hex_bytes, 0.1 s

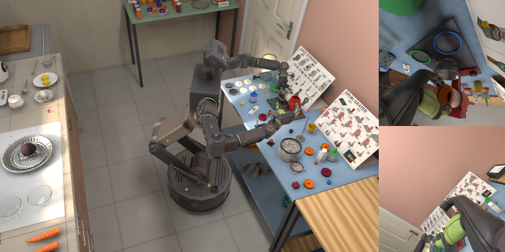R 527 1157 1271, 14 -1 99, 99 0 -14, 75, tips 15 2 124, 24 92 125, 7 92 125, -10 40 66, -21 40 59. L 692 1454 1691, 26 -2 -97, 48 -86 15, 50, tips 16 -15 124, 23 -79 125, 6 -79 125, -10 -43 56, -22 -42 51. Base. Camera 1569, 0 72 69, 100 0 0

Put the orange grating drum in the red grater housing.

80080080080080080036F8008008008008008008008008008008008008008008007FF7FA828800800800A2B800800800800800800800800800800800800800800800800800800
